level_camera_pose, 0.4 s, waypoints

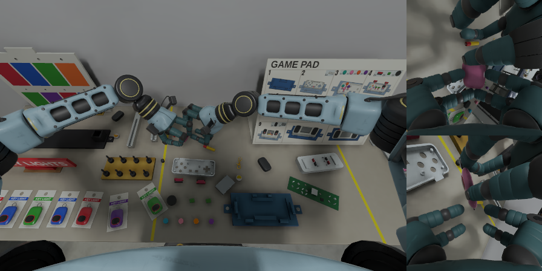R -52 480 345, -77 63 6, -52 -68 51, 28, tips 19 -22 109, 19 22 109, -19 22 109, -19 -22 109. L -54 467 286, 64 71 -29, 65 -71 -29, 27, tips 19 22 109, 19 -21 109, -19 -6 108, -19 6 108. Base. Head 0 56. Camera 1322, 0 83 56, 100 0 0
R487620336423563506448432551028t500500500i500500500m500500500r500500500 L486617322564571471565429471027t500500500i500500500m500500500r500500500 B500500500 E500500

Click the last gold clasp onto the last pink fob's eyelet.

R485620334422563503447432550028 L486617322564571471565429471012t500497499i500506496m500504497r500496497
